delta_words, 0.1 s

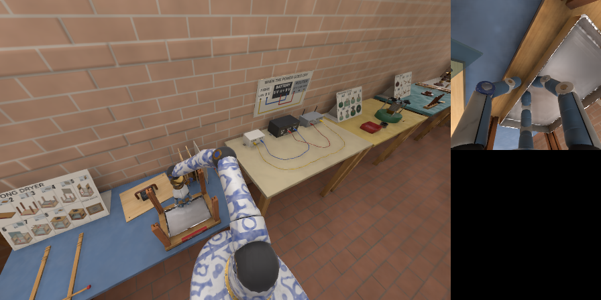R -249 849 465, 6 99 -13, 46 -14 -88, 22, tips 0 -19 147, 17 10 147, -17 10 147. Base. Camera 1617, 0 67 74, 100 0 0

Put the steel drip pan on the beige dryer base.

R up 10 close 1t500500499i501500500m500500500 B500500500
